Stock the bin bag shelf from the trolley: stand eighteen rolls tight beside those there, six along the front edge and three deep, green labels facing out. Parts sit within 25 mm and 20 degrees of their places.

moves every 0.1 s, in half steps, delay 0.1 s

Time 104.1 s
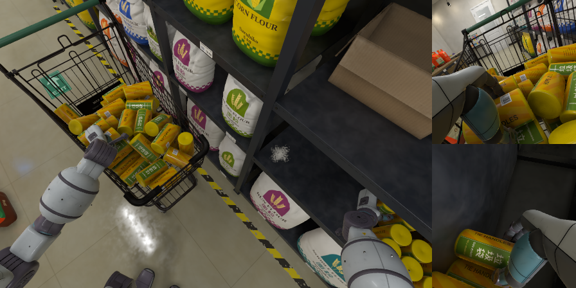C563 R666717296591540492508502600059t522517654i530597655m506596655e575622193 L378724368492596528574524438070t521488653i530398655m506397654e342700239

Rt499488500i500511500m500511500 Lt501476498i500515499m500508499
Rt499493500i500507500m500507500
Rt499497500i500502500 Lt501475497i500517498m500510499
R496500500t500501500
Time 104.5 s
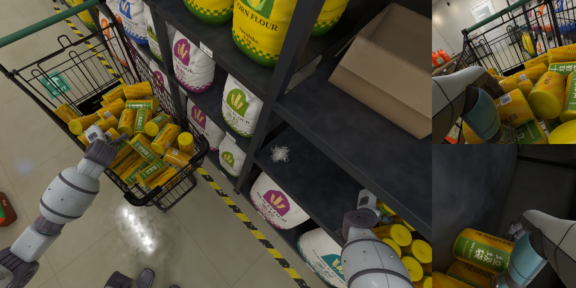C563 R666717296591540492508502600081t521507653i530609655m506608655e575622193 L378724368492596528574524438063t521484653i530400655m506400654e342700238

R479496503
R458490504
R433480501
R415476491
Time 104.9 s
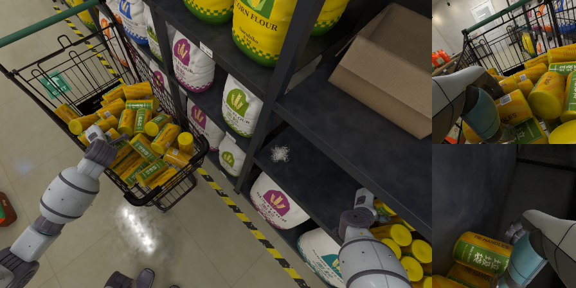C563 R662716297591540492508502600081t521507653i530608654m506609654e575621191 L378724368492596528574524438057t521481653i530403654m506402654e342700238

R400480467e511470444
R393486443e511468433 Lt502477496i500517498m500511498
R390488431e507472426
R388492427e503478431
